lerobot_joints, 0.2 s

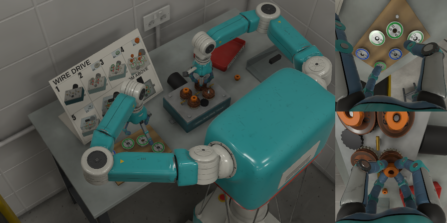R joints 87 37 -70 104 -89 92 -50, 409 -71 119, 0 0 -100, 70 -71 0, 20, tips 0 -17 122, 17 0 123, 0 16 123, -16 0 122. L joints 74 74 -60 122 -83 92 -30, 388 276 142, 0 0 -100, -9 -100 0, 60, tips 0 37 124, 93 0 111, 0 -36 123, -92 0 112. Torso joints 403. Base. Camera -376 769 1453, 46 -38 -80, -66 -75 -1
{"right_j1.pos": 87.2, "right_j2.pos": 36.9, "right_j3.pos": -70.2, "right_j4.pos": 104.4, "right_j5.pos": -88.6, "right_j6.pos": 91.9, "right_j7.pos": -49.8, "right_grip.pos": 16, "right_thumb_x.pos": 0.0, "right_thumb_y.pos": -17.1, "right_thumb_z.pos": 122.5, "right_index_x.pos": 17.1, "right_index_y.pos": 0.0, "right_index_z.pos": 122.7, "right_middle_x.pos": 0.0, "right_middle_y.pos": 16.3, "right_middle_z.pos": 122.6, "right_ring_x.pos": -16.4, "right_ring_y.pos": 0.0, "right_ring_z.pos": 122.3, "left_j1.pos": 74.0, "left_j2.pos": 73.7, "left_j3.pos": -59.9, "left_j4.pos": 122.3, "left_j5.pos": -83.3, "left_j6.pos": 92.1, "left_j7.pos": -29.9, "left_grip.pos": 48, "left_thumb_x.pos": 0.0, "left_thumb_y.pos": 37.1, "left_thumb_z.pos": 123.5, "left_index_x.pos": 93.2, "left_index_y.pos": 0.0, "left_index_z.pos": 111.3, "left_middle_x.pos": 0.0, "left_middle_y.pos": -36.5, "left_middle_z.pos": 123.4, "left_ring_x.pos": -92.1, "left_ring_y.pos": 0.0, "left_ring_z.pos": 112.1, "t1.pos": 403.0, "forward.pos": 0.0, "left.pos": 0.0, "turn_left.pos": 0.0}

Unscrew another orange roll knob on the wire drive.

{"right_j1.pos": 87.1, "right_j2.pos": 36.7, "right_j3.pos": -69.8, "right_j4.pos": 104.5, "right_j5.pos": -88.7, "right_j6.pos": 92.2, "right_j7.pos": -79.0, "right_grip.pos": 4, "right_thumb_x.pos": 0.0, "right_thumb_y.pos": 1.7, "right_thumb_z.pos": 111.6, "right_index_x.pos": -10.5, "right_index_y.pos": 0.0, "right_index_z.pos": 104.8, "right_middle_x.pos": 0.0, "right_middle_y.pos": -10.6, "right_middle_z.pos": 104.7, "right_ring_x.pos": 8.6, "right_ring_y.pos": 0.0, "right_ring_z.pos": 106.3, "left_j1.pos": 73.9, "left_j2.pos": 73.8, "left_j3.pos": -59.9, "left_j4.pos": 122.4, "left_j5.pos": -83.3, "left_j6.pos": 92.1, "left_j7.pos": -29.9, "left_grip.pos": 48, "left_thumb_x.pos": 0.0, "left_thumb_y.pos": 37.1, "left_thumb_z.pos": 123.5, "left_index_x.pos": 96.1, "left_index_y.pos": 0.0, "left_index_z.pos": 108.4, "left_middle_x.pos": 0.0, "left_middle_y.pos": -36.8, "left_middle_z.pos": 123.5, "left_ring_x.pos": -95.9, "left_ring_y.pos": 0.0, "left_ring_z.pos": 108.3, "t1.pos": 403.1, "forward.pos": 0.0, "left.pos": 0.0, "turn_left.pos": 0.0}
